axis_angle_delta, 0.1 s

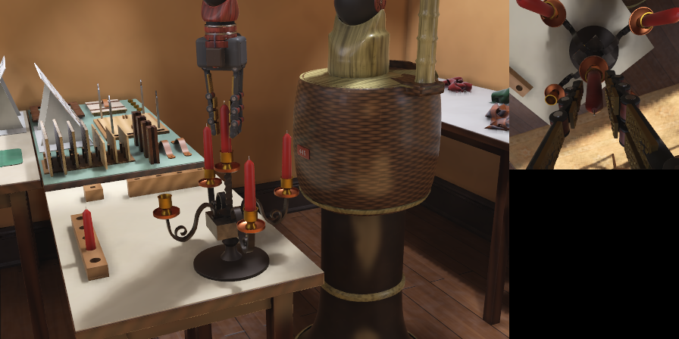R 504 199 1077, 0 0 -100, -74 67 0, 30. Base. Camera 958 1289 1378, -41 -86 -32, -90 44 -3

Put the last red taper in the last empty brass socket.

position: -0.1 0.0 3.7
base: 0.0 0.0 0.0
